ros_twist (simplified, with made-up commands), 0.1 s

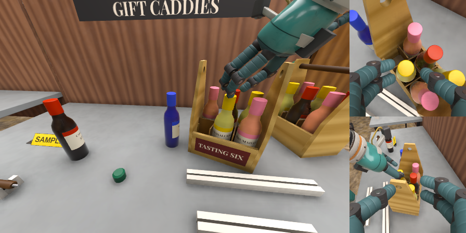R 476 -297 340, 18 84 -51, 98 -21 -1, 34, tips 0 -26 145, 12 25 146, -12 25 146. L 467 -134 216, 49 25 -84, 43 -90 -2, 34, tips 0 26 146, 12 -26 146, -12 -25 146. Base. Head 2 29. Camera 199 3 284, 88 2 -48, 3 -100 0

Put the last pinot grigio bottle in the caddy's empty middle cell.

right_twist: {linear: {x: 0.000, y: 0.000, z: 0.000}, angular: {x: 0.00, y: 0.00, z: 0.00}}
right_gripper: {position: 0.034}
right_thumb: {thumb_x: 0.000, thumb_y: 0.000, thumb_z: 0.000}
right_index: {index_x: 0.000, index_y: 0.000, index_z: 0.000}
right_middle: {middle_x: 0.000, middle_y: 0.000, middle_z: 0.000}
left_twist: {linear: {x: -0.013, y: -0.005, z: 0.055}, angular: {x: 0.00, y: 0.00, z: 0.00}}
left_gripper: {position: 0.034}
left_thumb: {thumb_x: 0.000, thumb_y: 0.000, thumb_z: 0.000}
left_index: {index_x: 0.000, index_y: 0.000, index_z: 0.000}
left_middle: {middle_x: 0.000, middle_y: 0.000, middle_z: 0.000}
cmd_vel: {linear: {x: 0.000, y: 0.000}, angular: {z: 0.00}}
head: {pan: 0.00, tilt: 0.00}
